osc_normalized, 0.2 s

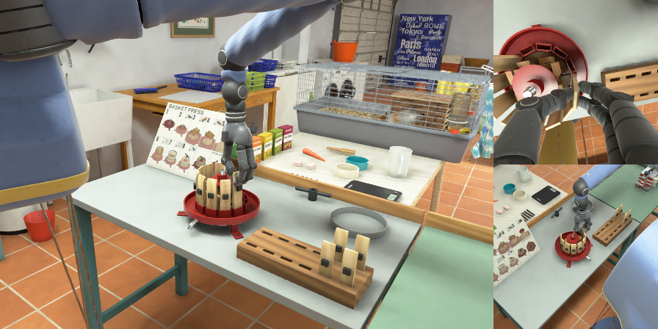R 631 -21 969, 1 -8 -100, 7 -99 8, 4, tips 0 -14 176, 15 13 178, -15 12 178. Base. Camera -22 -906 1415, 58 74 -34, 80 -60 4

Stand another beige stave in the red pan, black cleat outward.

[-0.002, -0.002, -0.051, 0.000, 0.000, 0.000, 1.00, 0.000, 0.000, 0.000, 0.000, 0.000, 0.000, 0.000, 0.000, 0.000, 0.000, 0.000, 0.000]
